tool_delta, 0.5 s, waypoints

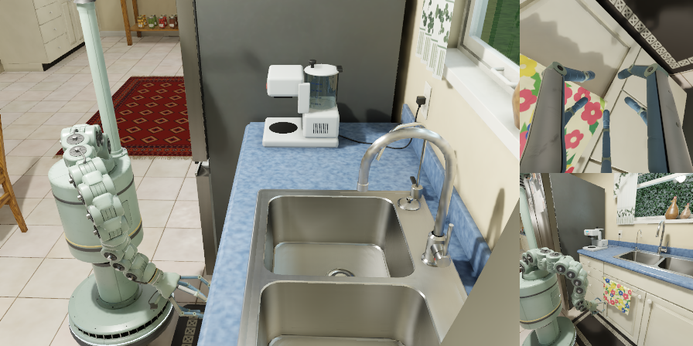R -228 1241 1228, 77 64 0, 20 -24 95, 77, tips 0 -45 191, 43 -14 191, 26 36 191, -26 36 191, -43 -14 191. Camera 1707, -1 49 87, 100 2 0

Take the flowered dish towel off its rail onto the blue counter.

R438522584511495510501i500500500m500501500r499501500l500500500
